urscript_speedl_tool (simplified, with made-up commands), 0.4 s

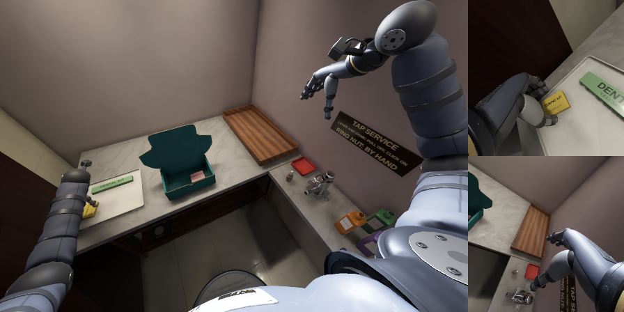R 248 247 436, 0 100 0, -27 0 96, 96, tips 15 -12 123, 21 106 124, 4 106 125, -13 107 122, -28 104 102. L -643 643 289, 0 100 0, 97 0 26, 59, tips 15 -10 124, 21 -84 125, 4 -84 126, -12 -85 121, -27 -86 109. Base. Camera 1490, 0 74 67, 100 0 0

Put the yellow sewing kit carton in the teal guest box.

right: speedl(in_tool([0.000, 0.000, 0.000, 0.00, 0.00, 0.00]), a=5)
right: rq_move(0)
right: set_thumb([0.000, 0.000, 0.000])
right: set_index([0.000, 0.000, 0.000])
right: set_middle([0.000, 0.000, 0.000])
right: set_ring([0.000, 0.000, 0.000])
right: set_little([0.000, 0.000, 0.000])
left: speedl(in_tool([-0.001, 0.041, 0.035, 0.00, 0.00, 0.00]), a=5)
left: rq_move(103)
left: set_thumb([0.000, -0.005, 0.000])
left: set_index([0.000, 0.005, 0.000])
left: set_middle([0.000, 0.007, 0.000])
left: set_ring([0.000, 0.005, 0.000])
left: set_little([0.000, 0.004, 0.000])
set_base([0.000, 0.000, 0.000])
